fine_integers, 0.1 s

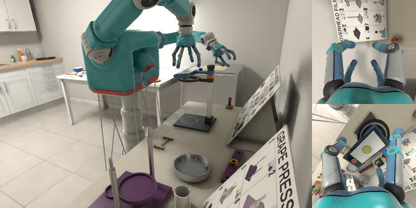R 351 -55 309, -1 3 -100, 99 -13 -1, 104, tips 0 -58 126, 81 0 120, 0 59 125, -85 0 117. L 514 266 272, 65 -48 -59, -76 -49 -43, 56, tips 0 34 123, 35 0 123, 0 -35 123, -35 0 123. Base. Camera 579 -917 441, -39 86 -34, 92 39 -6
35112,-5539,30926,-23424,-20521,-209,10377,0,-5817,12555,8103,0,11997,0,5899,12537,-8491,0,11686,51393,26612,27244,22889,-15679,13991,5573,0,3422,12282,3492,0,12293,0,-3491,12294,-3515,0,12261,0,0,0

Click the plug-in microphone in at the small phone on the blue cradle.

35111,-5538,30920,-23399,-20523,-196,12610,0,-7267,12288,7237,0,12279,0,7242,12288,-7287,0,12261,51394,26609,27244,22888,-15681,13995,5579,0,3369,12284,3482,0,12296,0,-3467,12292,-3507,0,12267,0,-1,-1
